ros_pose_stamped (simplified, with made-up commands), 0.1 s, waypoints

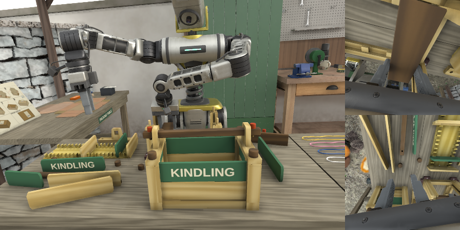R 513 -336 258, 0 7 -100, -97 -26 -1, 35. L 256 -122 96, -30 1 -96, -1 -100 -1, 50. Base. Camera 1173 2 433, -95 -10 -30, -9 99 -7
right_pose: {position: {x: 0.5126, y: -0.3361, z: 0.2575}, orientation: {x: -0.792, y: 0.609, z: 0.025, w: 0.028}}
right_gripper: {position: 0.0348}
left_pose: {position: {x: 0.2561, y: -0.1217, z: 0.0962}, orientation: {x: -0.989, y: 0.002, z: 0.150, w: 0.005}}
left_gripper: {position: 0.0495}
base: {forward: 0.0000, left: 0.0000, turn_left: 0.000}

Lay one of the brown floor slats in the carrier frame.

right_pose: {position: {x: 0.5269, y: -0.3561, z: 0.2566}, orientation: {x: -0.748, y: 0.663, z: 0.004, w: 0.007}}
left_pose: {position: {x: 0.2569, y: -0.1212, z: 0.0653}, orientation: {x: -0.990, y: 0.017, z: 0.141, w: -0.013}}
left_gripper: {position: 0.0397}
base: {forward: -0.0004, left: 0.0000, turn_left: -0.001}
